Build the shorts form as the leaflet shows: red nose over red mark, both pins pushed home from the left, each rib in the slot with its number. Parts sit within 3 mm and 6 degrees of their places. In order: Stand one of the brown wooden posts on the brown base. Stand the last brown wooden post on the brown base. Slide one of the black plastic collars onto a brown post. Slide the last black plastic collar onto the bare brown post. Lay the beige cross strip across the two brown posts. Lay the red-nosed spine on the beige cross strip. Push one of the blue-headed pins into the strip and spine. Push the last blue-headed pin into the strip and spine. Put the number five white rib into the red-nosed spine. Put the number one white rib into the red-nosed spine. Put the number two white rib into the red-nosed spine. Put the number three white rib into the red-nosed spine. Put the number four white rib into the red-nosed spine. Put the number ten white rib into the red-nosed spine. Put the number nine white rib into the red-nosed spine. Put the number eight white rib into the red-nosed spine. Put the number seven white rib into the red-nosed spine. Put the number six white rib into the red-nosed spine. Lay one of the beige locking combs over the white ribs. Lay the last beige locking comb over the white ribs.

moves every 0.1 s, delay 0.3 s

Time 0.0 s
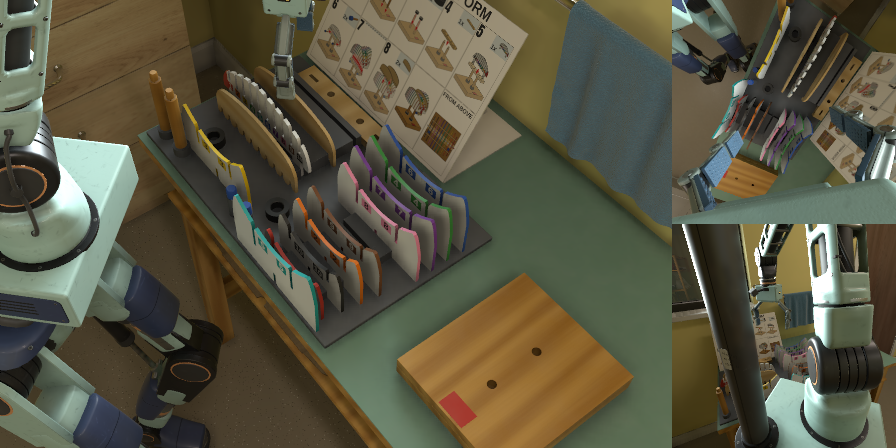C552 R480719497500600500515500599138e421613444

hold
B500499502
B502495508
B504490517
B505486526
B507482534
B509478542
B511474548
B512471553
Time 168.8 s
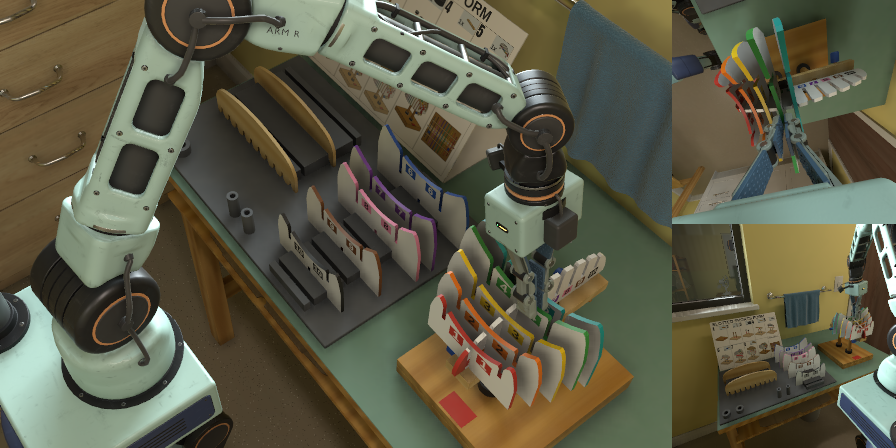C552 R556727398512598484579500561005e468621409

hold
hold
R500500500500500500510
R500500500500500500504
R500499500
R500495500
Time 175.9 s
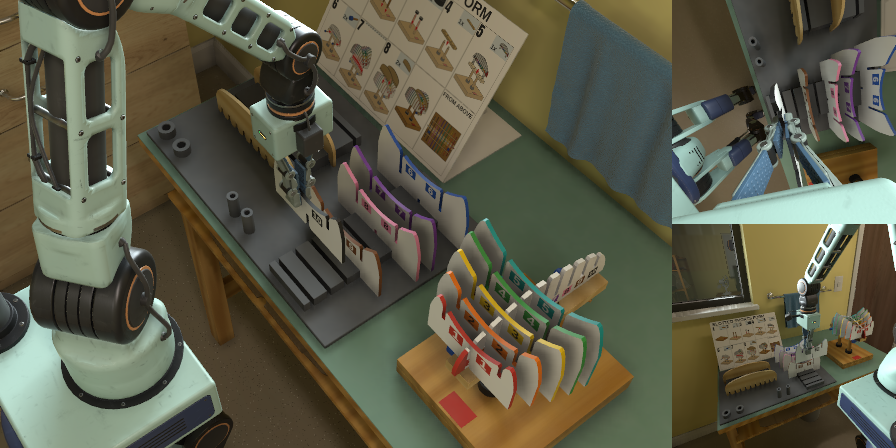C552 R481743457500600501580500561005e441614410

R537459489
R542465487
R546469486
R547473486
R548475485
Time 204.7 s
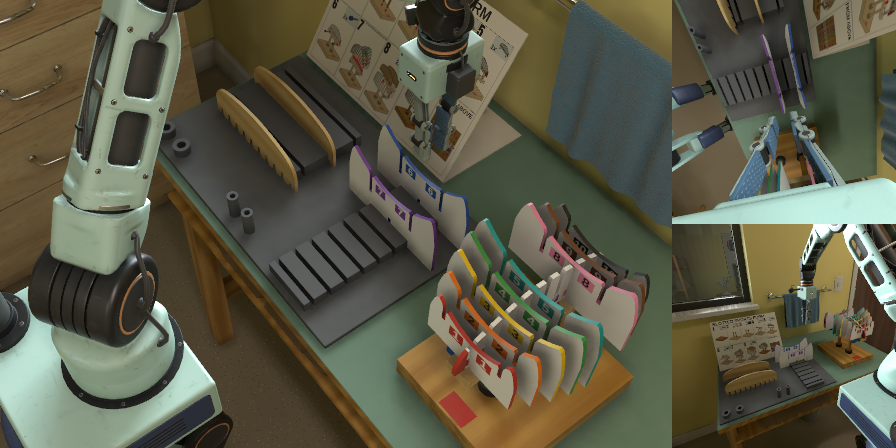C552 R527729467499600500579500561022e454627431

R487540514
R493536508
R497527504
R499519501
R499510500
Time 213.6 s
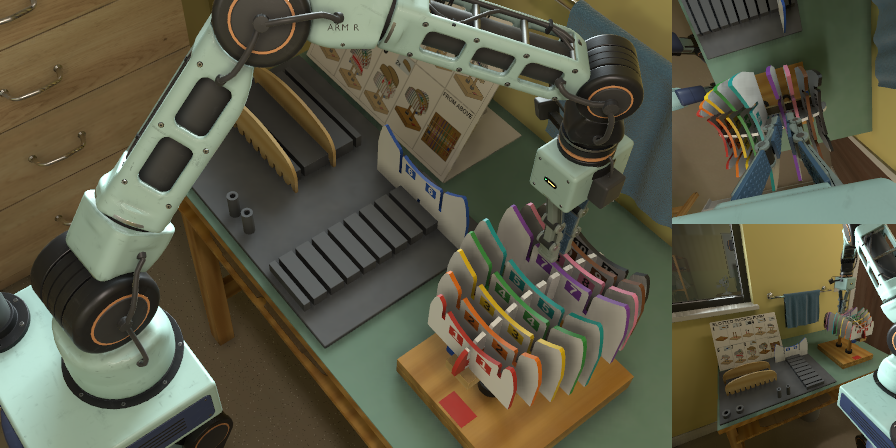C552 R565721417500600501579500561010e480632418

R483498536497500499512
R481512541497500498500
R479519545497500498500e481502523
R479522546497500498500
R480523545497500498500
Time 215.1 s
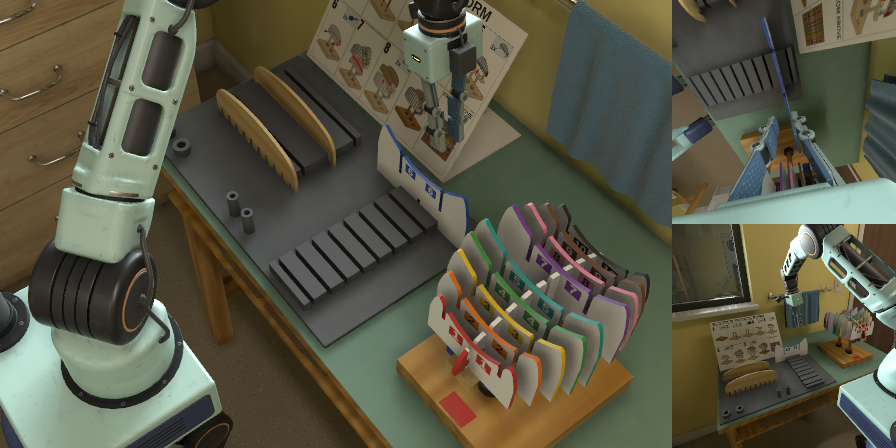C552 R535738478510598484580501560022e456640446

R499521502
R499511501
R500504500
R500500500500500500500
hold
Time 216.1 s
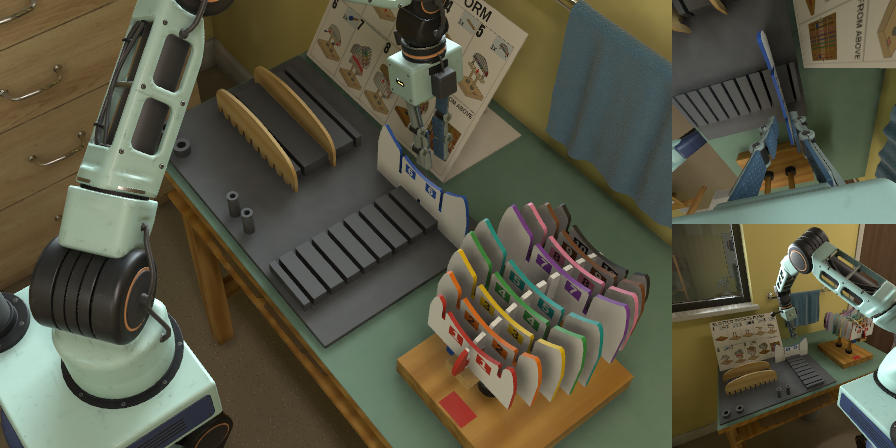C552 R532755484512598484580501560022e456649454

R501525499
R500523500e502513507
R499519500
R500513500
R500506500
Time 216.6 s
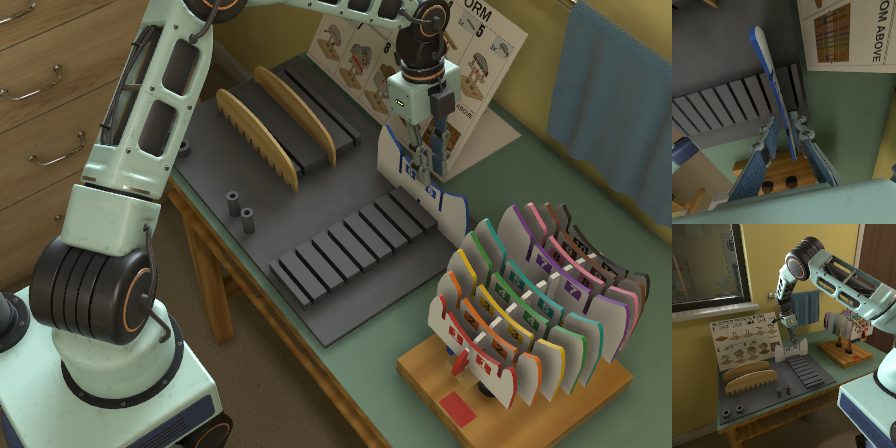C552 R532766484511598483580501560022e458654456

hold
hold
R500500500500500500478
hold
hold
hold
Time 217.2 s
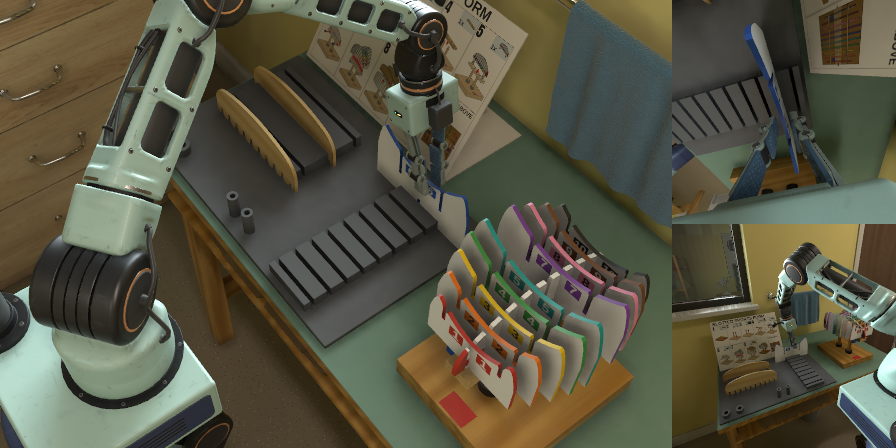C552 R532771484511598484580501560022e458657458

hold
hold
hold
hold
R500495500
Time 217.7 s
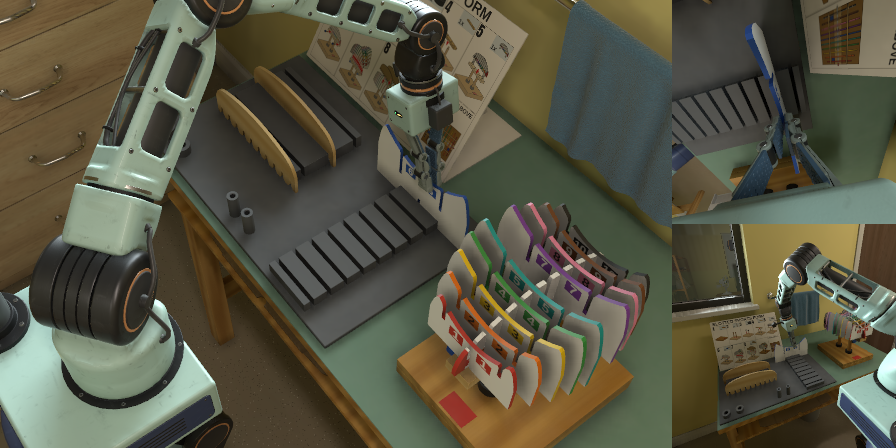C552 R532771484511598483580501560005e458658458

R500490500
R500483500
R500476500
R500466500
R500457500
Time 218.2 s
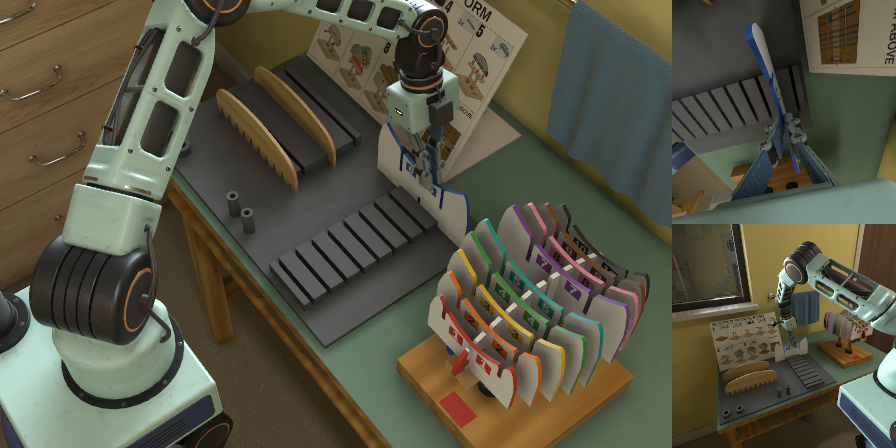C552 R532769484511598483580501560005e458656457

R500450500
R500447500
R500445500
R500446498
R502446495
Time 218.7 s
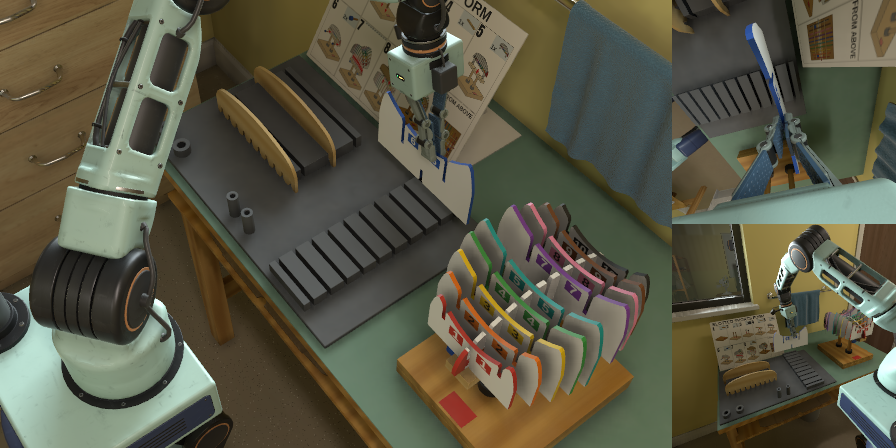C552 R532749484512598484580500560005e455647452

R505447489
R508451481
R511455474
R514461466e503486483
R516468460e503487483
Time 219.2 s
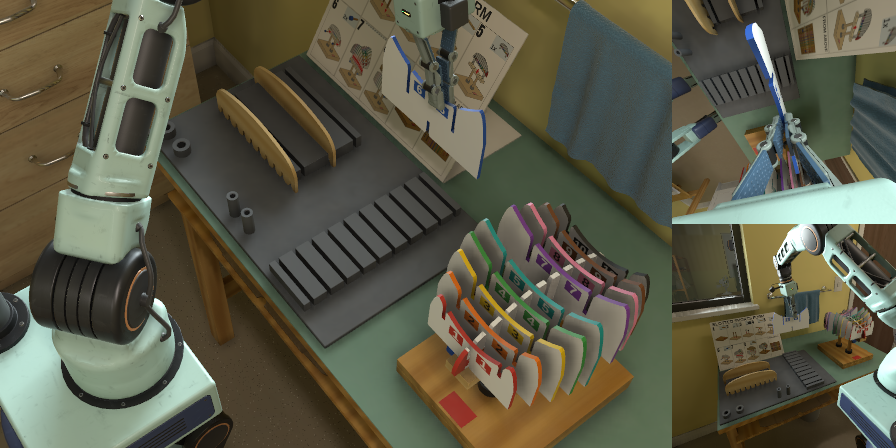C552 R533719481512598484580500560005e453637444

R518475456
R519480452
R520483451
R520484451
R519485452
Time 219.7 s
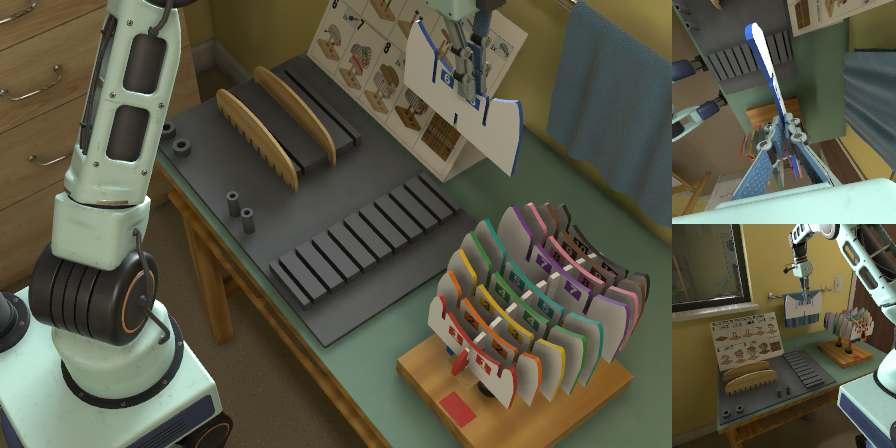C552 R541699462512598484580500560005e455629434

R519485452
R520484451
R520485451
R520491451
R519498453
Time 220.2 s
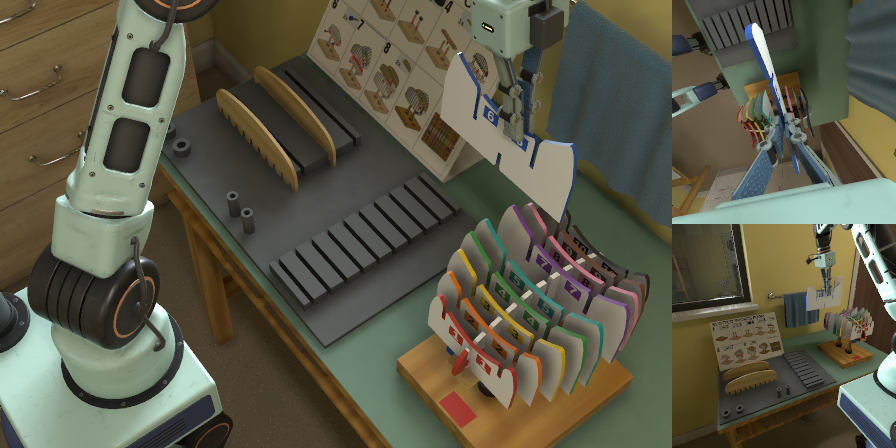C552 R553691436512598484580500560005e460624423

R516511461
R513523470
R508531482499499500500e507505503
R504533490
R501525496
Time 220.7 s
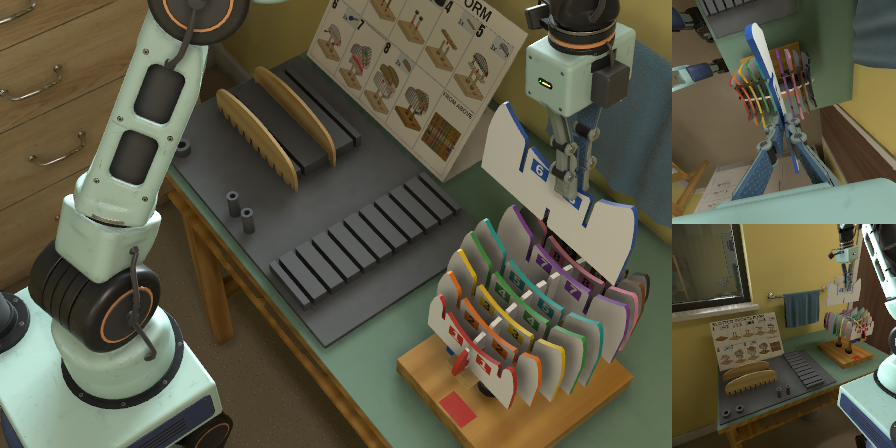C552 R564688411512598484580500560005e468624416

R500515499
R500507500
hold
hold
hold
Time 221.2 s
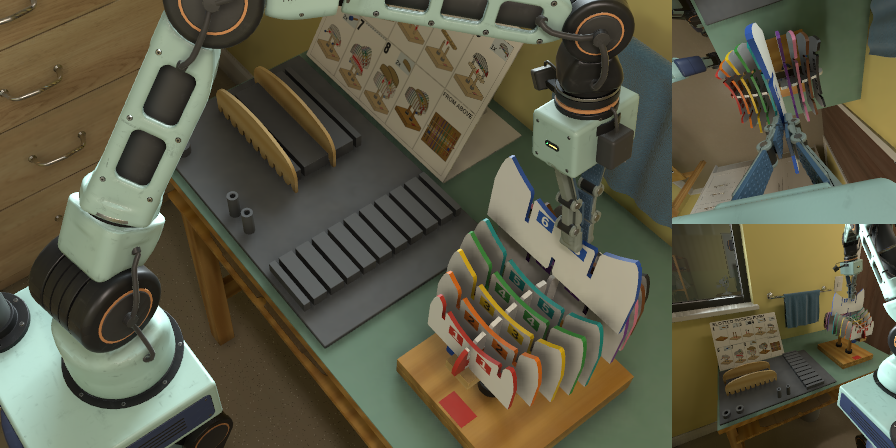C552 R566703405512598483579501561005e470626417

R499504500
R499508500501500499500
R500510500
R500509500
R500511500
R500513500
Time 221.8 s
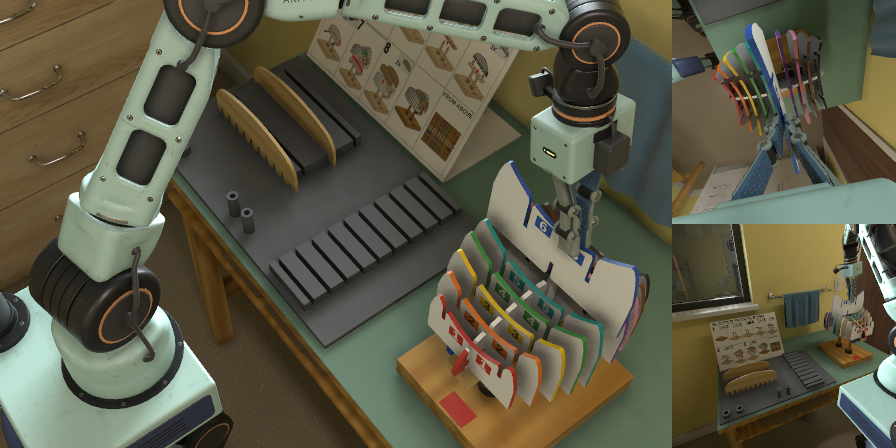C552 R566705405512598484579500561005e470626417

R500516500
R500520500
R499523500
R500522500
R500517500
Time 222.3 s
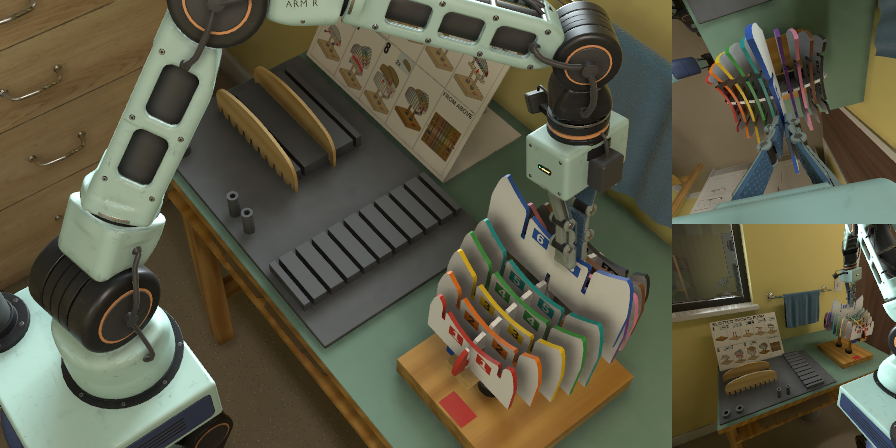C552 R566712405513598484579500561005e471627418

R500513500
R500512500
R500514500
R500514500
R500512500
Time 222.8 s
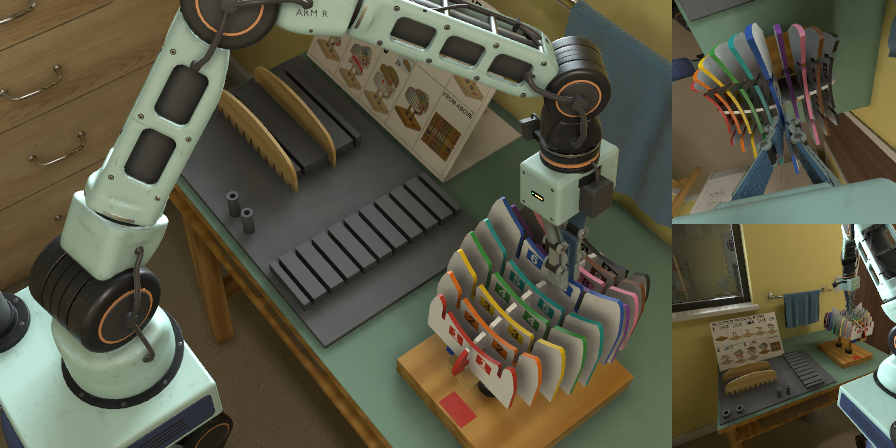C552 R566722405512598484579500561005e473629420

R500506500
hold
hold
R500500500500500500510
R500500500500500500504
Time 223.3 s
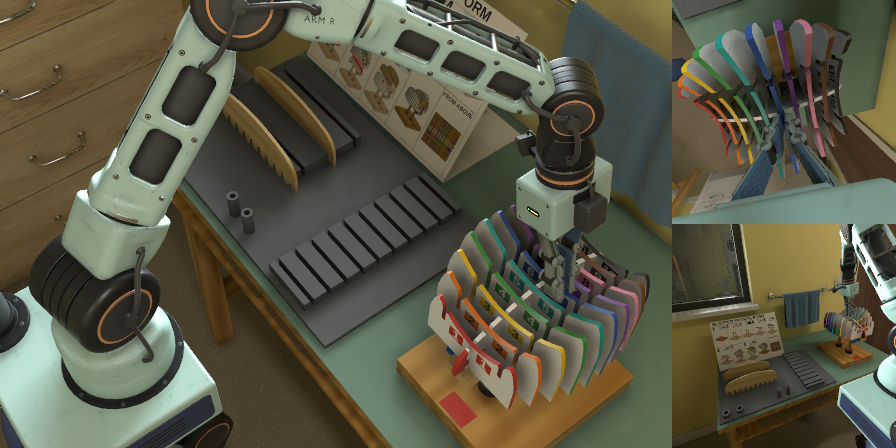C552 R566729405512598484579500561005e475630421

R500499500
R500494500
R500487500
R499477501
R498469503
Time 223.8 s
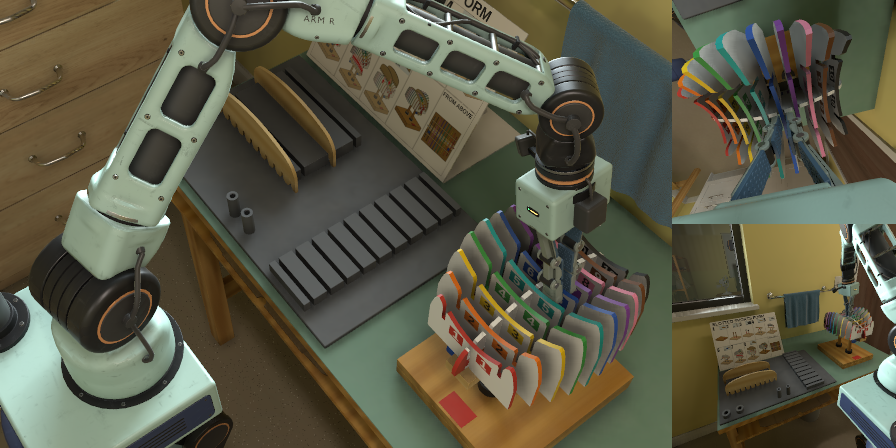C552 R566729405513598484579500561010e475630421

R493464508
R487463515
R478474523501500501500
R472487531501500502512e476491504
R468501536501500502500
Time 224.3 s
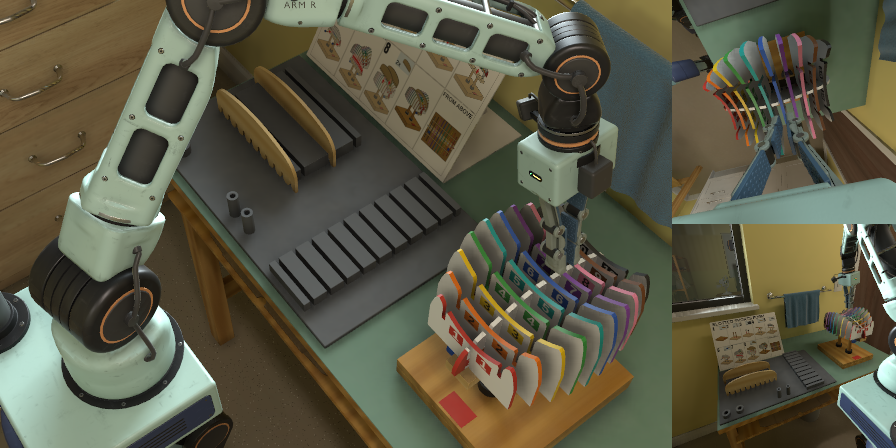C552 R564713408513598485579499561010e470626419

R466510540
R465515539502501502500
R465516538
R466516539502500502500
R465516540
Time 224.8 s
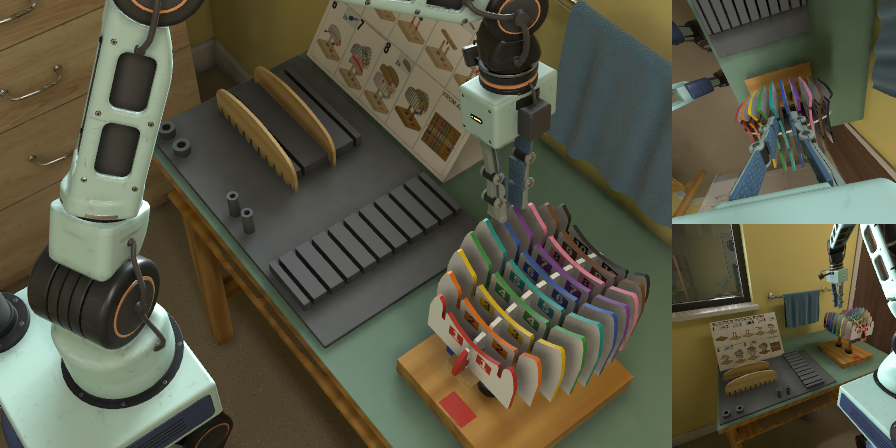C552 R547711426511598486579499561022e457621419

R465516539502500502500
R464516539502500502500
R466516539502500502500
R466516539502500502500
R465516539e486504512
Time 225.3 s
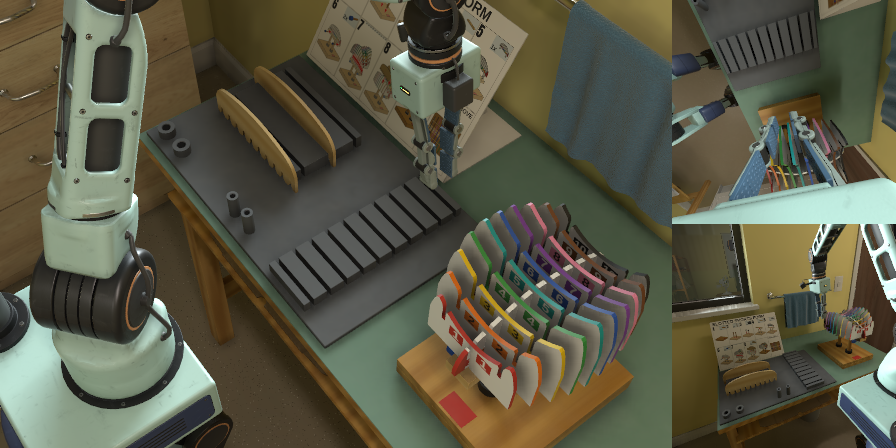C552 R528719447508599489580500561022e447619421

R465515539502500501500e486505513
R466515539502500501500e487506513
R466516538502500502500e489507514
R466516539502500502500
R465516540502500502500
